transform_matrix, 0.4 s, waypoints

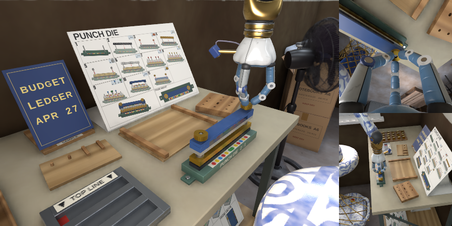R 386 -185 914, 0 0 -100, 7 -100 0, 12, tips 0 -11 147, 14 7 147, -14 7 146. Base. Camera 158 301 1126, 65 -61 -44, -69 -72 -2
matrix: 0.997 0.074 -0.002 0.386 0.074 -0.997 0.002 -0.185 -0.001 -0.002 -1.000 0.914; gripper: 0.012; thumb: 0.000 -0.011 0.147; index: 0.014 0.007 0.147; middle: -0.014 0.007 0.146
base: 0.000 0.000 0.000

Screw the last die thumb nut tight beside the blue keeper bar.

matrix: 0.626 -0.780 0.001 0.386 -0.780 -0.626 0.003 -0.185 -0.002 -0.003 -1.000 0.912; gripper: 0.000; thumb: 0.000 0.002 0.140; index: -0.004 -0.002 0.137; middle: 0.002 -0.001 0.137
